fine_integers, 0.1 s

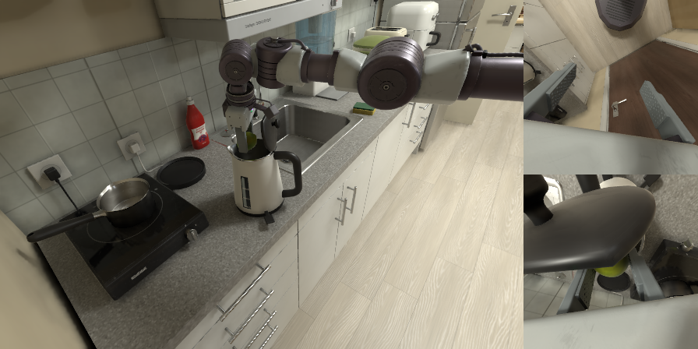R 657 -562 1127, 3 -20 -98, 31 93 -18, 47. L 308 -37 1401, 0 0 -100, 0 100 0, 104. Camera 625 64 1495, 0 -79 -61, -99 7 -9
65662,-56225,112720,4835,30243,-2995,4716,30778,-3707,140055,-5,-31397,-26,10400

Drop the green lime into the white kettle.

65596,-56269,112761,4842,30241,-2993,4452,30727,-3731,140046,-1,-31401,-22,10400
